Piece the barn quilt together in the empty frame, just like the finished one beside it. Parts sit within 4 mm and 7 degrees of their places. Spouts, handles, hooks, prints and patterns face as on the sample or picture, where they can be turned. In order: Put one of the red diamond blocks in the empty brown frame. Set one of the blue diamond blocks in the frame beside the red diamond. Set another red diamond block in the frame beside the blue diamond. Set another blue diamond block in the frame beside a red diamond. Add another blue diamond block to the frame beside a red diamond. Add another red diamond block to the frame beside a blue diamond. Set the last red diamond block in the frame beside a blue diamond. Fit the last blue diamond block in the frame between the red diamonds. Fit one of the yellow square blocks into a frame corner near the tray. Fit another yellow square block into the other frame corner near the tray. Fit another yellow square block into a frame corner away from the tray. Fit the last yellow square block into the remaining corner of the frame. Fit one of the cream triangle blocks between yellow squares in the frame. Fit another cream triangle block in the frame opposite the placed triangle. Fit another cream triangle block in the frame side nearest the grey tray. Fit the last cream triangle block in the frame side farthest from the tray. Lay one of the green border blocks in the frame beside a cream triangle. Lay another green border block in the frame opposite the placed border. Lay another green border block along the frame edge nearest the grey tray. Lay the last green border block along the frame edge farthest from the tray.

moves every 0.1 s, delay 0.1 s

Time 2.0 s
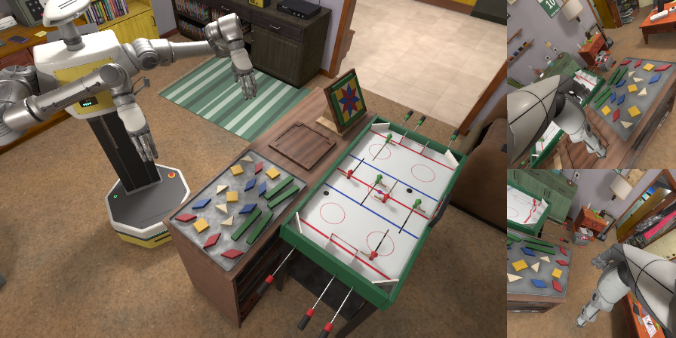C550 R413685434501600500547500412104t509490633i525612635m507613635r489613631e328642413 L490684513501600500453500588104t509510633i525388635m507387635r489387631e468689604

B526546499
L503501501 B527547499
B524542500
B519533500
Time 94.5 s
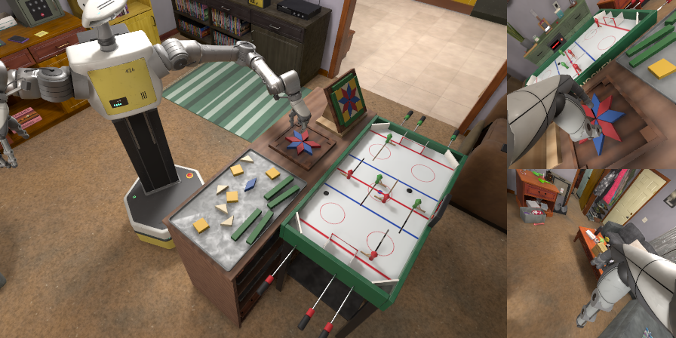C550 R317672416500600500505500400104t509490633i525612635m507613635r489613631e231635457 L548747521489599510428485568024t514477634i517421636m507453580r489457571e489700608

L464483461504492505500
L464488459503491504500
L465493458501491503500
L465497458500490501500
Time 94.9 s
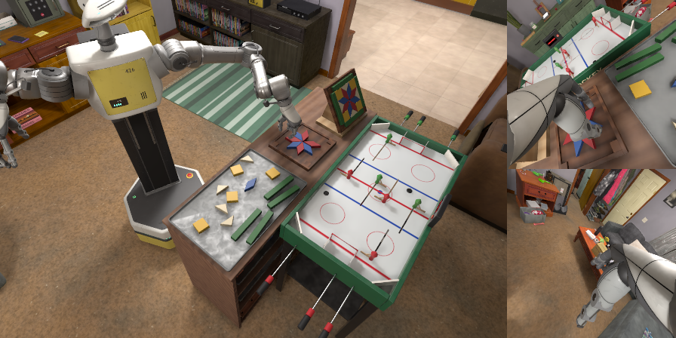C550 R317672416500600500505500400104t509490633i525612635m507613635r489613631e231635458 L533742503482597513421478557024t514477634i517421636m507453580r489457571e497698597

L466502457499490499500
L467507457498491498500
L468513458497492496500
L468518460496493494500
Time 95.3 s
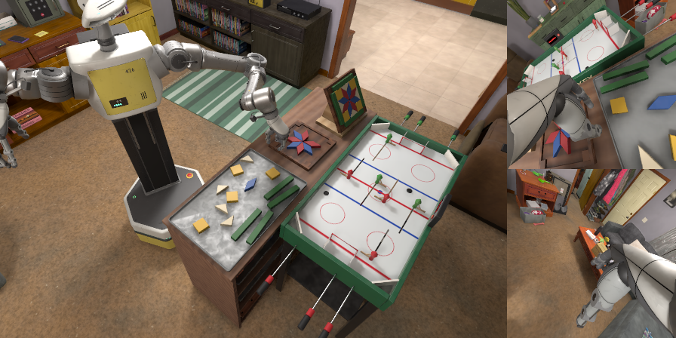C550 R317672416500600500505500400104t509490633i525612635m507613635r489613631e231635458 L520745485484598509413482546024t514477634i517421636m507453580r489457571e501707580

L467523463495494492500
L466527466495495492500
L466528469496495493500
L468528471497496494500
